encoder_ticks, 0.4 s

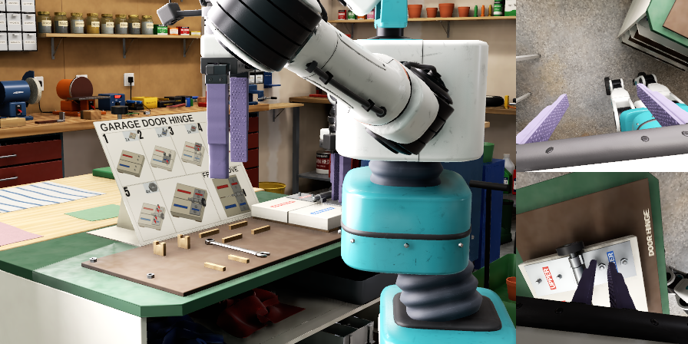R joints 107 122 -103 96 81 -92 117, 174 -661 61, 1 0 -100, -60 80 0, 21. L joints 127 59 -88 130 127 -103 75, 280 220 283, 0 0 -100, 0 -100 0, 128. Torso joints 392. Base. Camera 85 1201 437, 16 -97 -17, -99 -16 0
3267,3436,877,3137,2973,997,3384,21,3492,2718,1048,3523,3492,879,2905,128,392,0,0,2048

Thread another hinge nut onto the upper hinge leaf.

3246,3422,976,3174,3000,912,3379,20,3492,2718,1048,3522,3492,879,2905,128,392,0,0,2048
